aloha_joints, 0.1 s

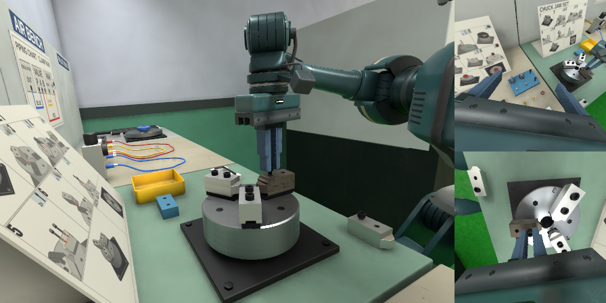R joints 105 18 -92 86 -76 94 -46, 472 -37 139, 0 1 -100, 91 40 1, 12. L joints 55 78 -2 127 -87 90 17, 394 317 318, 76 -25 -60, -40 -91 -13, 110. Torso joints 317. Base. Camera 624 343 263, -19 -95 -24, -98 21 -6
[0.964, 1.362, -0.029, 2.218, -1.515, 1.572, 0.299, 1.00, 1.836, 0.320, -1.601, 1.496, -1.323, 1.635, -0.805, 0.10, 0.317, 0.000, 0.000, 0.000]

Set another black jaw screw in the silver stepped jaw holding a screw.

[0.961, 1.363, -0.028, 2.219, -1.515, 1.571, 0.299, 1.00, 1.834, 0.317, -1.563, 1.487, -1.332, 1.670, -1.240, 0.00, 0.317, 0.000, 0.000, 0.000]
